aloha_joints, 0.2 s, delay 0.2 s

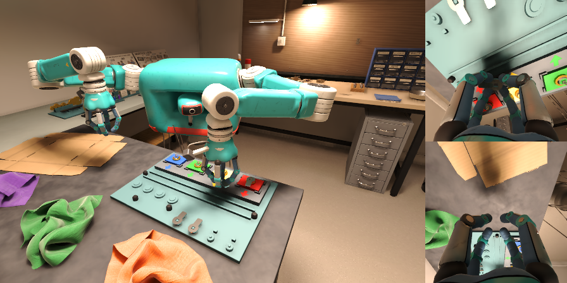R joints 93 58 -59 113 104 -101 -40, 409 -175 942, 0 0 -100, -47 88 -1, 23, tips 0 -19 123, 19 0 123, 0 18 123, -19 0 124. L joints 82 55 -59 97 -89 98 -29, 498 222 868, 0 0 -100, 4 -100 0, 19, tips 0 15 123, 16 0 123, 0 -17 123, -16 0 123. Torso joints 305. Base. Camera 954 319 1221, -86 -22 -46, -23 97 -3
[1.423, 0.963, -1.036, 1.696, -1.561, 1.719, -0.510, 0.15, 0.000, 0.015, 0.123, 0.016, 0.000, 0.123, 0.000, -0.017, 0.123, -0.016, 0.000, 0.123, 1.616, 1.004, -1.029, 1.980, 1.818, -1.764, -0.696, 0.19, 0.000, -0.019, 0.123, 0.019, 0.000, 0.123, 0.000, 0.018, 0.123, -0.019, 0.000, 0.124, 0.305, 0.000, 0.000, 0.000]

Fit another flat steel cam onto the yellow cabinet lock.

[1.373, 1.042, -0.998, 1.943, -1.523, 1.718, -1.150, 0.03, 0.000, 0.007, 0.119, 0.003, 0.000, 0.116, 0.000, -0.003, 0.116, -0.001, 0.000, 0.116, 1.616, 1.004, -1.029, 1.980, 1.817, -1.764, -0.696, 0.19, 0.000, -0.018, 0.123, 0.019, 0.000, 0.123, 0.000, 0.018, 0.123, -0.019, 0.000, 0.123, 0.305, 0.000, 0.000, 0.000]
